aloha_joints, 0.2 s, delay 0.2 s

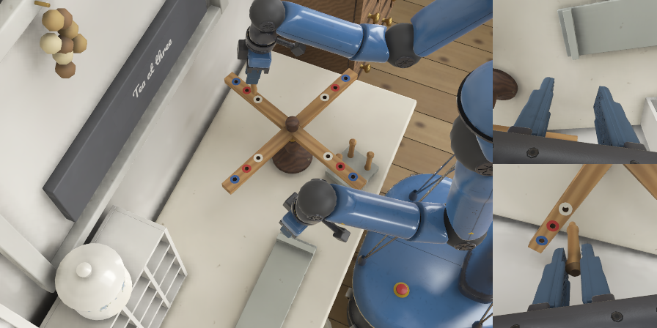R joints -24 33 85 1 -107 -4, 602 16 941, 17 9 -98, -47 89 0, 17. L joints 22 -13 130 10 -106 -38, 371 293 859, 23 -8 -97, 34 94 0, 46. Torso joints 662. Base. Camera 157 808 2239, 24 -39 -89, -90 -42 -6
[0.382, -0.220, 2.263, 0.171, -1.850, -0.671, 0.49, -0.413, 0.579, 1.484, 0.013, -1.866, -0.066, 0.19, 0.662, 0.000, 0.000, 0.000]

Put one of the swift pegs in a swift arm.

[0.382, -0.219, 2.261, 0.171, -1.850, -0.671, 0.49, -0.401, 0.604, 1.370, -0.002, -1.777, 0.004, 0.09, 0.662, 0.000, 0.000, 0.000]
